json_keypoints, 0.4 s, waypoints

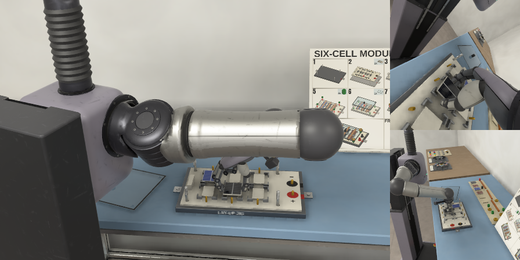R 327 -190 40, 4 2 -100, -34 94 1, 41, tips 13 12 105, 20 65 105, 6 65 105, -8 35 51. Base. Camera -557 -611 694, 77 45 -45, 48 -87 -5
{"arm": {"points": [323.0, -192.7, 160.0, 337.8, -218.6, 39.9, 317.2, -161.6, 40.4], "thumb": [12.5, 12.1, 104.7], "index": [19.5, 65.3, 105.0], "middle": [5.5, 65.4, 105.4], "ring": [-8.2, 34.6, 51.0]}, "base": [0.0, 0.0, 0.000]}

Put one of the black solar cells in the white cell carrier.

{"arm": {"points": [320.8, -192.7, 153.5, 334.9, -211.9, 33.7, 319.4, -168.5, 33.8], "thumb": [12.7, 17.5, 104.4], "index": [19.2, 62.6, 104.6], "middle": [5.5, 62.0, 104.4], "ring": [-8.2, 34.7, 50.9]}, "base": [-0.1, -0.1, 0.000]}
